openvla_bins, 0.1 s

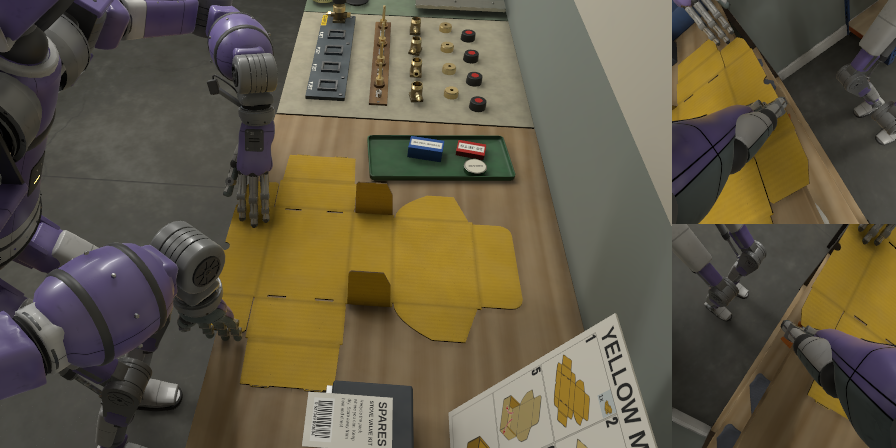R -198 213 854, -7 98 17, 9 -16 98, 29, tips 55 104 74, 27 144 97, 4 153 102, -18 145 97. L -160 -90 1191, 2 42 91, 5 -90 42, 30, tips 55 -104 75, 27 -143 96, 4 -154 102, -18 -145 97. Base. Camera 813, 1 -70 -71

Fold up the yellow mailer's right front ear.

128 125 130 128 128 128 76 128 128 128 128 128 128 128 128 128 128 128 128 128 129 129 128 128 128 77 128 128 128 128 128 128 128 128 128 128 128 128 128 128 128
